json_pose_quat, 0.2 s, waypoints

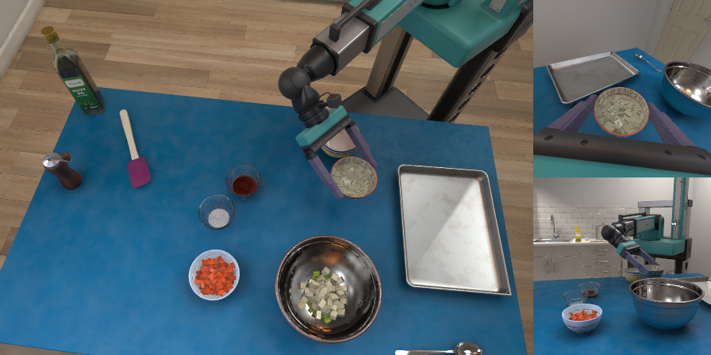R 640 300 992, -6 83 -55, 100 8 0, 111. Camera 1079 508 1826, -29 -36 -89, -79 62 0
{"arm": {"position": [0.640, 0.300, 0.992], "rotation": [0.348, -0.599, -0.646, -0.322], "gripper": 0.111}}

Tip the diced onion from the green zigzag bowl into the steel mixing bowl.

{"arm": {"position": [0.677, 0.315, 1.031], "rotation": [0.346, -0.605, -0.637, -0.330], "gripper": 0.101}}
